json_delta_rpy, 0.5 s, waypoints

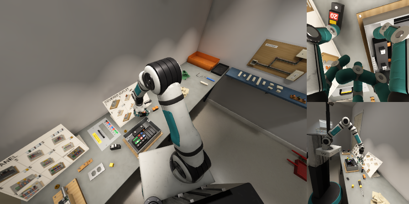R 526 162 153, 1 0 -100, -79 61 0, 55, tips 0 -61 147, 52 -17 146, -12 -17 93, -14 20 147, -23 -7 147. Base. Camera 17 170 921, 62 -15 -77, -23 -97 0

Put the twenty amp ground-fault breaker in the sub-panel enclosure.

{"arm": {"position": {"x": 72.3, "y": -9.9, "z": -27.8}, "rotation": {"roll": -0.2, "pitch": 0.3, "yaw": 18.8}, "thumb": {"thumb_x": 0.0, "thumb_y": -0.1, "thumb_z": -0.2}, "index": {"index_x": 0.1, "index_y": 0.0, "index_z": -0.1}, "middle": {"middle_x": -0.3, "middle_y": -0.3, "middle_z": 0.4}, "ring": {"ring_x": -0.1, "ring_y": 0.2, "ring_z": 0.2}, "little": {"little_x": -0.3, "little_y": -0.4, "little_z": 0.0}}, "base": {"forward": -0.1, "left": 0.0, "turn_left": 0.0}}
